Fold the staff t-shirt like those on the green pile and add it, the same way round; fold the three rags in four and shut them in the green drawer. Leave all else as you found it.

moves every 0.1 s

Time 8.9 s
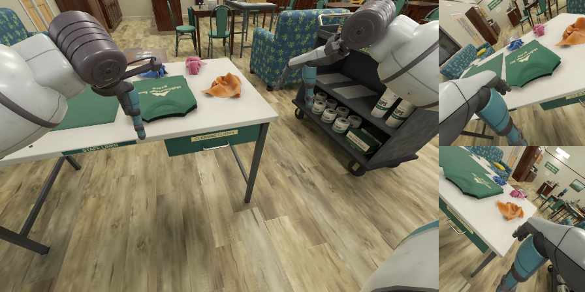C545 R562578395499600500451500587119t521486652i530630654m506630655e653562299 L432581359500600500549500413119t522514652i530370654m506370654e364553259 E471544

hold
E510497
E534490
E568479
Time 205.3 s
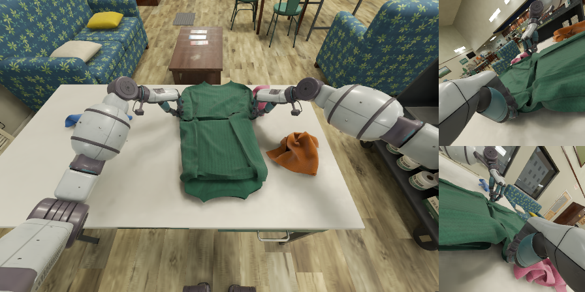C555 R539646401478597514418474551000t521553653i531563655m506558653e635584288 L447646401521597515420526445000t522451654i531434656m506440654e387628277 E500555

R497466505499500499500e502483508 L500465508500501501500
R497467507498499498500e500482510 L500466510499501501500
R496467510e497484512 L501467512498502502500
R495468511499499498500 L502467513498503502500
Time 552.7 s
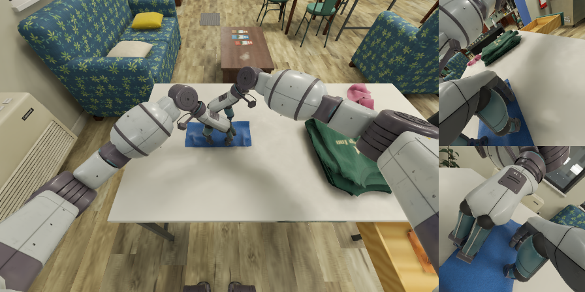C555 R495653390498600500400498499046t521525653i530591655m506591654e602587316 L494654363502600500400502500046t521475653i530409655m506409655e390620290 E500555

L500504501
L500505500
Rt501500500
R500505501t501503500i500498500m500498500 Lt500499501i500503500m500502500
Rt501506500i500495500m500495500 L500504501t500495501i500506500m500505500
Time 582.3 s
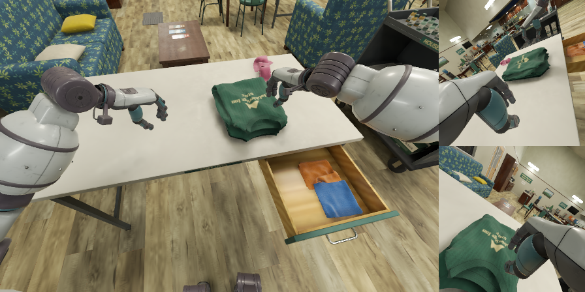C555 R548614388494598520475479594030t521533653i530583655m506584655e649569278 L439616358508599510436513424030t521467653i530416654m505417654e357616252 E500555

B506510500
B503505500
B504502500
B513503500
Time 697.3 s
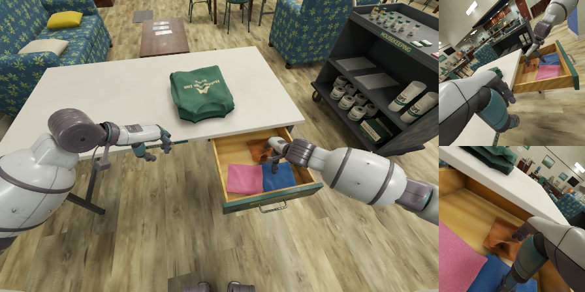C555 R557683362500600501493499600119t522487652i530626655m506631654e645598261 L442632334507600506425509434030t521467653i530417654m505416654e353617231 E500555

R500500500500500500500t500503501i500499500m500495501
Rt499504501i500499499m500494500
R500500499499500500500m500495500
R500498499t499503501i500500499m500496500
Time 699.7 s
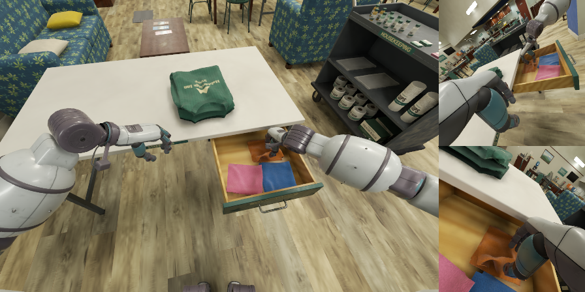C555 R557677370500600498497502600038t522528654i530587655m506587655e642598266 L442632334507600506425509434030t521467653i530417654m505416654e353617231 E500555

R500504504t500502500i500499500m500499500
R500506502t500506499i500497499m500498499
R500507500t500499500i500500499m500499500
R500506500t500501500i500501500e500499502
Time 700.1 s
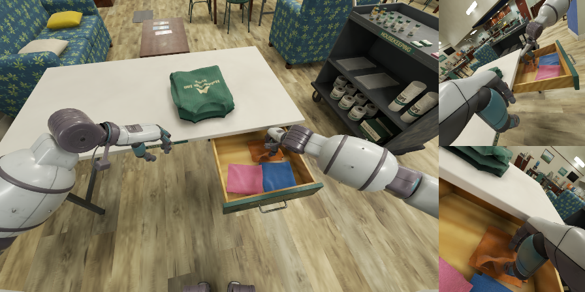C555 R557679371500600498497502600033t522531653i530584654m506585654e641599267 L442632334507600506425509434030t521467653i530417654m505416654e353617231 E500555

R500505500e500499502
R500504500m500501500
R500504499
hold
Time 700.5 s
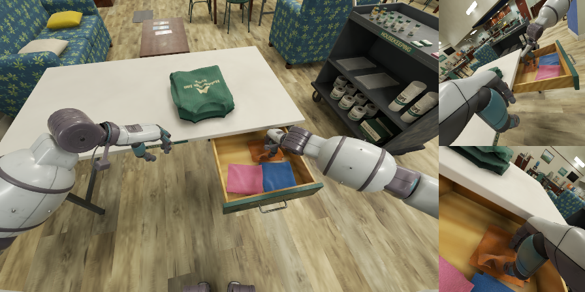C555 R557681371500600498497502600036t522530653i530587655m506586654e641599267 L442632334507600506425509434030t521467653i530417654m505416654e352617231 E500555

hold
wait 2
R500501500
R500503500
R500504500
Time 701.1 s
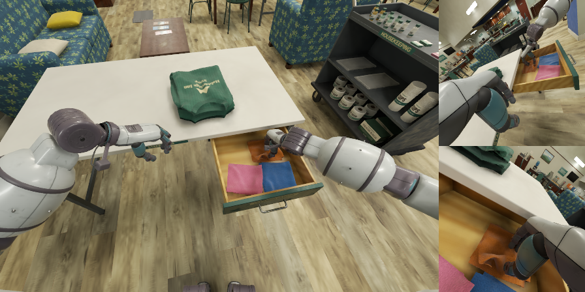C555 R557682371500600498497502600036t522530653i530587655m506587654e640599267 L442632334507600506425509434030t521467653i530417654m505416654e352617231 E500555

R500504500
R500503500
R500504500
hold
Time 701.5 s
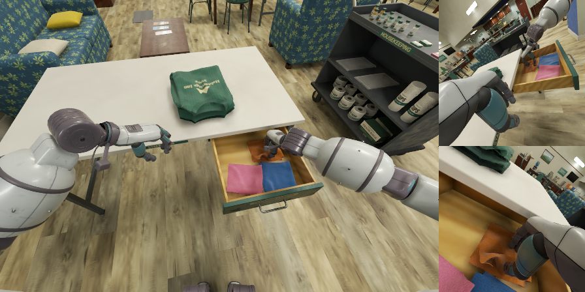C555 R557682371500600499497501600036t522530653i530586655m506586654e640600267 L442632334507600506425509434030t521467653i530417654m505416654e353617232 E500555

R500503500499500500500t499500500
hold
hold
R500504499
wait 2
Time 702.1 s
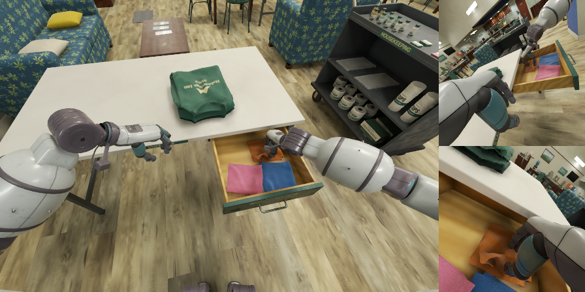C555 R557682371500600498497502600036t521530653i530586655m506586654e640600267 L442632334507600506425509434030t521467653i530417654m505416654e353617232 E500555

Rt500497500i501503500m499503501
R500503498
R500503497t500496500i501504500m499504501
R500503497t500494500i500505500m500506501
R500503497
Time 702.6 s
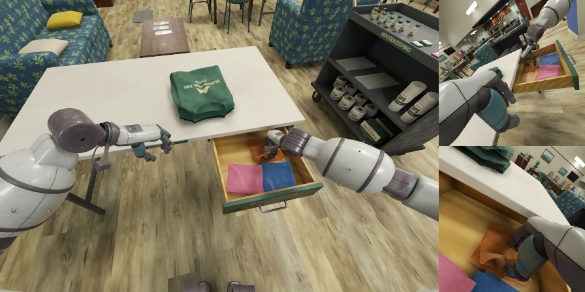C555 R557682370500600498497502600043t521526653i530590654m505589654e640600267 L442632334507600506425509434030t521467653i530417654m505416654e353617231 E500555

R501504497t500492500i500507500m500508500
R501503497t500494501m500506501
R500503497t500492501i500507501m500509501
R500503497i500506500
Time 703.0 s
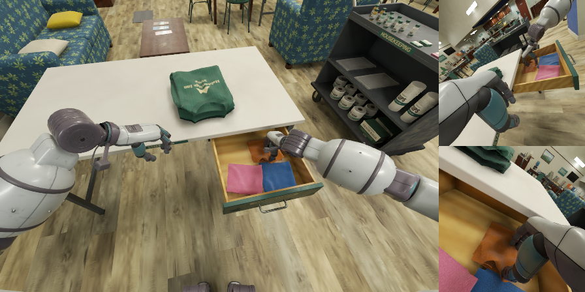C555 R557682369500600498497502600056t521518654i530596655m505595654e641600266 L442632334507600506425509434030t521467653i530417654m505416654e353617232 E500555

R501503497t500494500i500507500m501509501
R501504498t500498500m501508501
R501503498t501498499i499507500m501509500
R500503498
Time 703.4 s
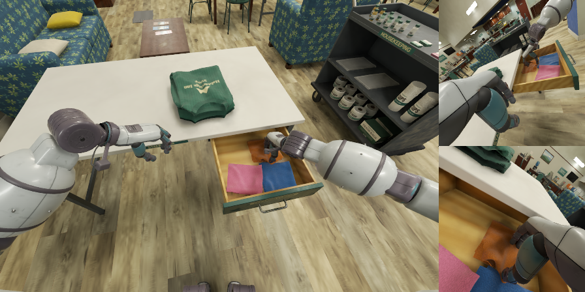C555 R557682368500600499497501600065t521516653i530602654m506601654e641600265 L442632334507600506425509434030t521467653i530417654m505416654e353617232 E500555

Rm500507501
Ri500504500m500506501
Rt500505500i500497500m500500501
Rt500511500i500492500m500497500
Rt501517499i500488500m500494500
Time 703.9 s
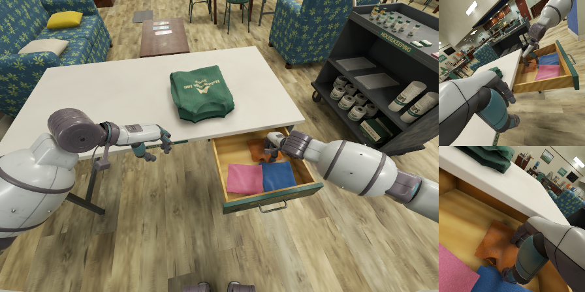C555 R557682368500600499497501600063t522519653i529602654m506603654e641600265 L442632334507600506425509434030t521467653i530417654m505416654e353617232 E500555

Rt501514499i500489500m500494500
Rt500507499i500493499m500495500
R501503498m500495500
Rt499499500
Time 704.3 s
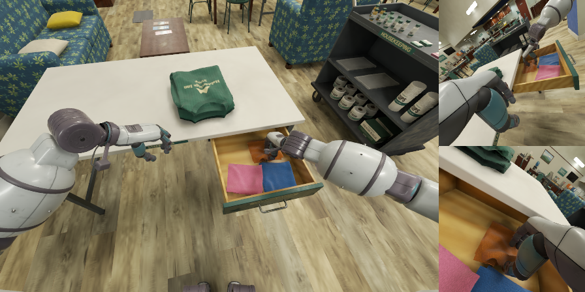C555 R557682368500600499497501600042t522532652i529593654m506597654e641600265 L442632334507600506425509434030t521467653i530417654m505416654e353617231 E500555

Rt499497501i500499501
R500503499m500498501
hold
hold
R500498500m500498500
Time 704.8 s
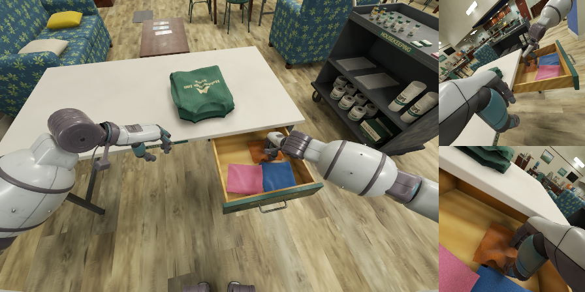C555 R557682368500600499497501600044t521529653i529592655m506594654e641600265 L442632334507600506425509434030t521467653i530417654m505416654e353617231 E500555

R501495499t500499500
R501489499
R500485500500499501500t500501500i500499500m500499500
R498485499500494501500t501506499i500496499m500497500
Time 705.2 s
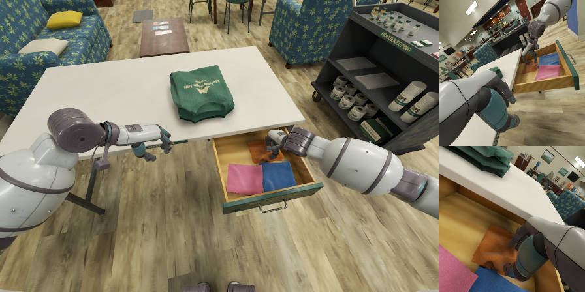C555 R557678368499600498495502600043t521528653i529591655m506592654e642598265 L442632334507600506425509434030t521467653i530417654m505416654e352617231 E500555

R497489498501488500500t500501500i500496500
R495492496501486500500i500496500m500496500
R494494493501485501500i500501500m499500500
R492494492501484501500t500505499i500497499m500499499
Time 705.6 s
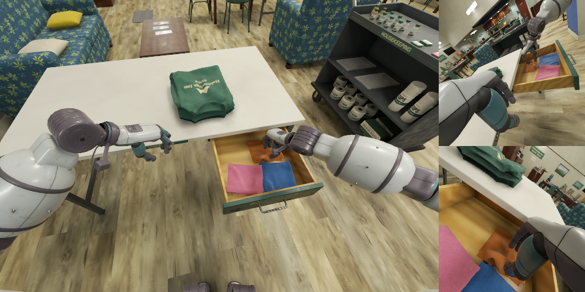C555 R554674365500600500474500597038t521530653i529588654m506589654e646593264 L442632334507600506425509434030t521467653i530417654m505416654e352617231 E500555

R492495493501484501500t500499500i500499500m500499500
R492497494501485501500t500500501i500499500m500500501
R492498494500485501500t500505499i500497499m500498500e504488505
R492498495500485501500t501513497i500492498m500496499e503487507
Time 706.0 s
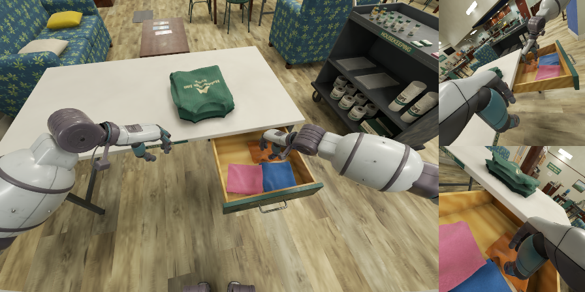C555 R551672363499600501452498588033t522533652i529585654m506588654e648589265 L442632334507600506425509434030t521467653i530417654m505416654e352617231 E500555

R493498495500485501500t500499500i500500501m500498500
R493499494499486500500t500499501i500501501
R494499495499488500500t499491502i501505501
R495500497500491501500
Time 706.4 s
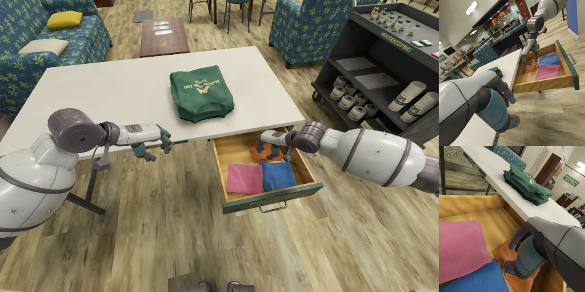C555 R548672361499600501436498577033t521532653i530585654m506587654e648585267 L442632334507600506425509434030t521467653i530417654m505416654e352617231 E500555

R497500498500494501500
hold
hold
hold
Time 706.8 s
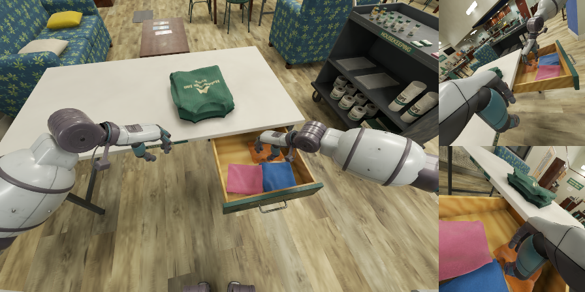C555 R547672360498600501433498575036t521530653i530586654m506587654e648584268 L442632334507600506425509434030t521467653i530417654m505416654e352617231 E500555

R501490497501502500500t500504500i500498500m500497500 L505500501t500503500i500497500m500497500
R503478494502505501500t500505500i500495500m500493500 L512500502500501501500t500505500i500495500m500495500
R505468489503508502500i500491500m500490500 L521500504499502501500
R508465482504511503500t500504500i500495500m500495500 L529500506499503501500
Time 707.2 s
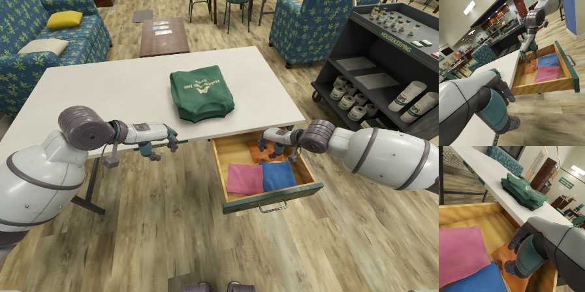C555 R549662357496600505440494580024t521534653i530580654m506579655e652581263 L448632335506600505424508435039t521471653i530412654m505412654e355619236 E500555

R511470475507511504500t500503500i500496500m500496500 L537502508499504501500
R512480468510510506500t500503500i500497500m500498500 L543504509499504501500
R513487462510509506500t500504500 L545507510499504501500e534520535
R514490460510509506500 L545508511499504501500e536519532
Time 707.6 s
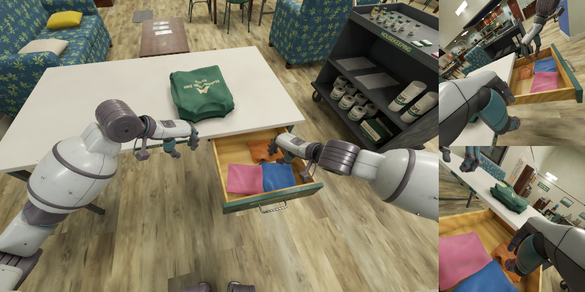C555 R554653344491598519454479586017t521538653i530577654m506576655e660575246 L466634339504600503420505440040t521472653i530412654m505411654e367627250 E500555

R513493461510508505500t500501500e514476462 L543509511500504501500e535516530
R512496463509507505500t500501500m500499500e512475468 L542509510500505501500e534513528
R512499463509506505500m499500500 L542511510500504501500
R513501464510505504500m499500500 L543511511500503501500
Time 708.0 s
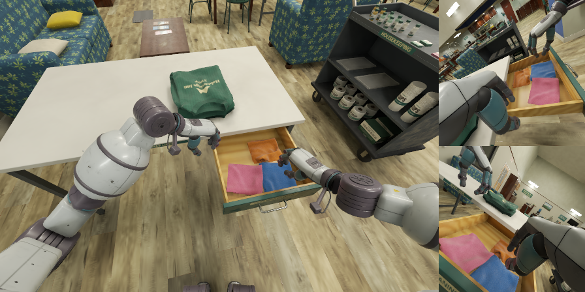C555 R560651328487593534466463586016t521540653i530576654m506576655e665564231 L484639344503600502417503445040t521472653i530412654m505411654e382633262 E500555

R513503464511504504500m500501500 L544512510500503501500
R514503465511503504500 L544513510500503500500
R513503466510502504500m501500500 L543514511500503500500
R512504468510503504500 L542515511500503500500
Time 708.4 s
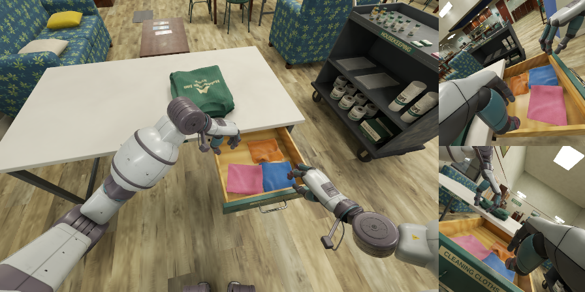C555 R565651315484585549472448581016t521540653i530576654m506577655e667555224 L503645348501600501414502449040t521472653i530412654m505411654e397637272 E500555

R511505472510503504500 L542515511500503500500
R511506475510502504500 L542516510500503500500
R511507478509502503500 L542515510501502500500
R510509480508501502500 L542516509501502499500
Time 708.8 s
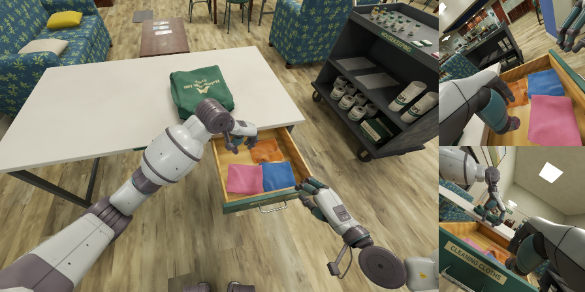C555 R569652305481576562478435573016t521540653i530576654m506576655e667553221 L521651353501600500412501452040t521472653i530412654m505411654e412638279 E500555

R509512481507501502500 L542517510
R508515483507501502500 L541518510501501499500
R507518486507501502500 L541519510501501500500e523494516
R505521488507500502500 L540521510501501500500e520492517
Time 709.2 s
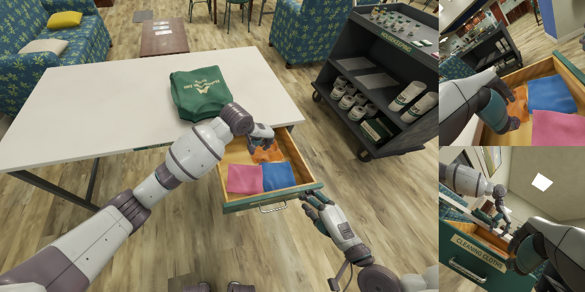C555 R572659299480569570481427566016t521540653i530576654m506576655e667559219 L539659357501600501411501454040t521472653i530412654m505411654e425638284 E500555

R503527492506500502500 L537523510501501499500e524496510
R502534496504500501500 L534527508
R501535499 L527523507
R500534499 L519519504
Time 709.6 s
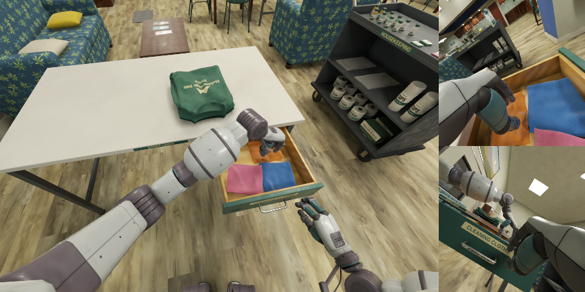C555 R573673297478564573482424562016t521540653i530576654m506576655e663572216 L552670360501600500411501455040t521472653i530412654m505411654e436637287 E500555

R500527500 L511514503
R500520500e495515501 L506510502
R500511500 L504505501
hold
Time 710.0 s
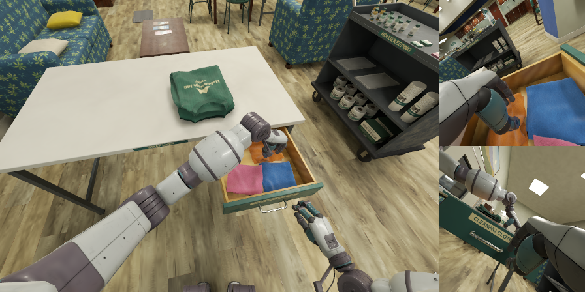C555 R573680297478565573482424562016t521540653i530576654m506576655e661580215 L555673361502600501411502455040t521472653i530412654m505411654e439638287 E500555

hold
hold
L499502498
L499503497
L500505495500500499500
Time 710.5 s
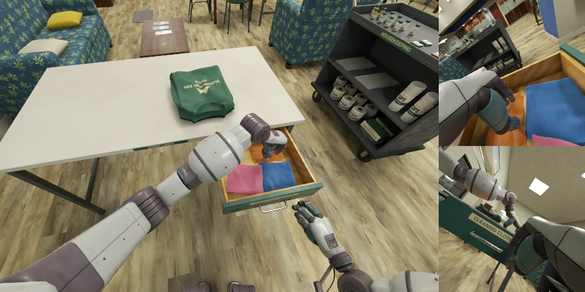C555 R573680297479565573482424562016t521540653i530576654m506576655e661579215 L555674360502600501411502454040t521472653i530412654m505411654e439638286 E500555

L500506494
L499508495501500499500
L500508496501500499500
L500509498
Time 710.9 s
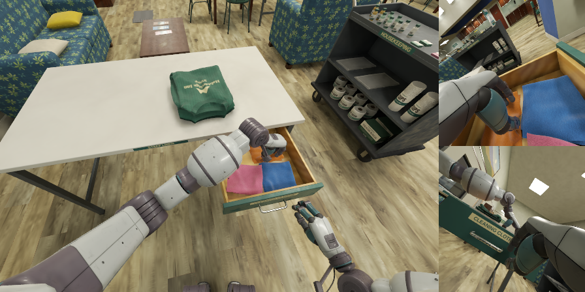C555 R573680297479565573482424562016t521540653i530576654m506576655e661579215 L555677358504600502411504454040t521472653i530412654m505411654e438640284 E500555

L500509500
L500508501
L500507502
L500505502
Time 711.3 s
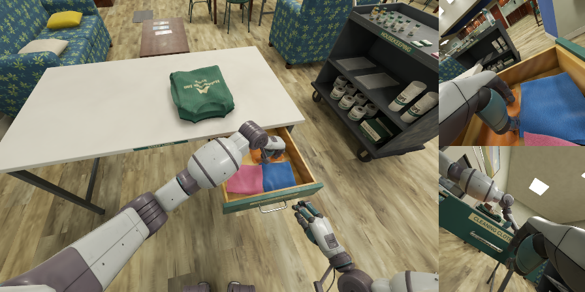C555 R573680297479565573482424562016t521540653i530576654m506576655e661579215 L555680359504600502411504455040t521472653i530412654m505411654e438641283 E500555

L499503502
hold
hold
Lm501500500
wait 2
L500502500
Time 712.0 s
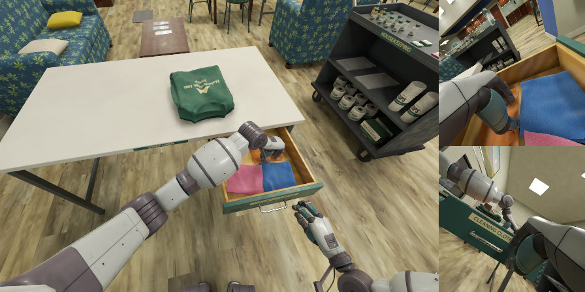C555 R573680297479565573482424562016t521540653i530576654m506576655e661579215 L555681359504600502411504455040t521472653i530412654m506411654e438640283 E500555

L501503500
L501504500
L500504500
L500504500m499500500
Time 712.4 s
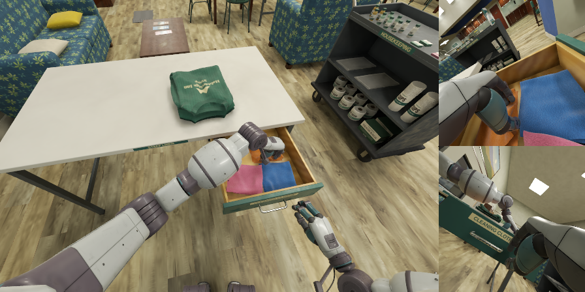C555 R573680297479565573482424562016t521540653i530576654m506576655e661579215 L555682359504600502411504455040t521472653i530412654m506412654e438641283 E500555

L500504500500500499500
L500504500
Lt501500500
hold
hold
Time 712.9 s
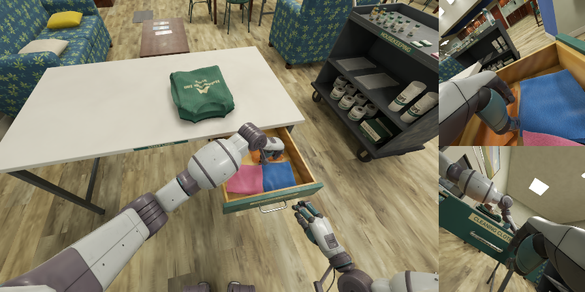C555 R573680297479565573482424562016t521540653i530576654m506576655e661580216 L555683359504600502411505455040t521472653i530412654m505412654e438641283 E500555

L500504500500500501500
L500503500
L501503501499500502500
L501503501499500502500
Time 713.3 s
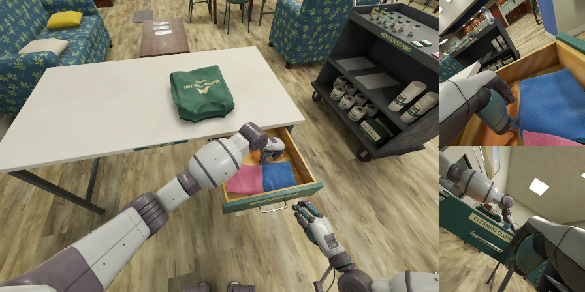C555 R573680297479565573482424562016t521540653i530576654m506576655e661580216 L555683359502600501411502455040t521472653i530412654m505412654e439640284 E500555

L500503500499500502500t501501500
Lm501500500
hold
hold
L500504500i500500501
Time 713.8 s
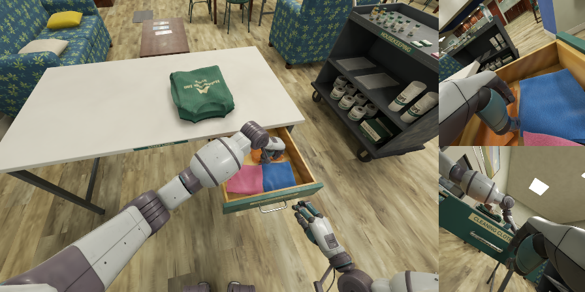C555 R573680297479565573482424562016t521540653i530576654m506576655e661579216 L555683359501600501411501455040t521473653i530412654m506412654e440640284 E500555

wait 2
L499504500
Lt501499500i500498500
L498504500t501502501i500495500m499497501
L497504500
L497504501t501504500i500494500m499495500
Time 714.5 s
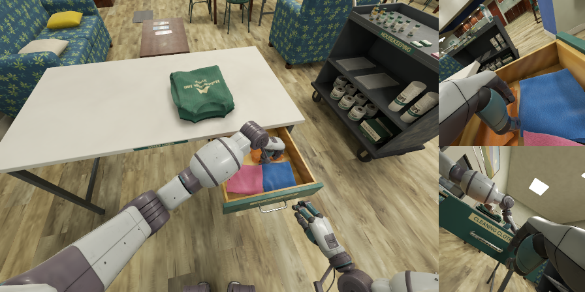C555 R573680297479565573482424562016t521540653i530576654m506576655e661579216 L555683359501600501411501455042t522473653i530411655m506410655e439640284 E500555

L496504501t500506500i500493500m500495500
L496504501500500500500i500495500m500496500
L496503501t499508500i500493500m500494500
L496503502
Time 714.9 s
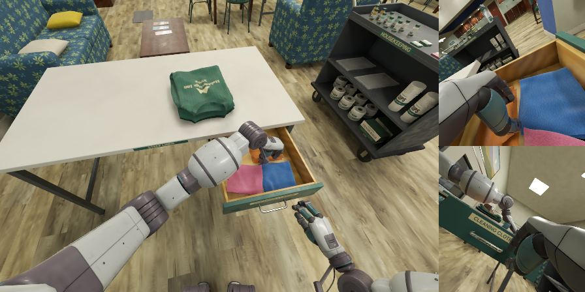C555 R573680297479565573482424562016t521540653i530576654m506576655e661579216 L554683360501600501411501455052t522477653i530405654m506405654e438640284 E500555

L496504502t499509500i499492500m500493500
L497503502t499506500i499495500m500496500
L497503501t500507500i499493500m500494500
L496503501t500504500i500494501
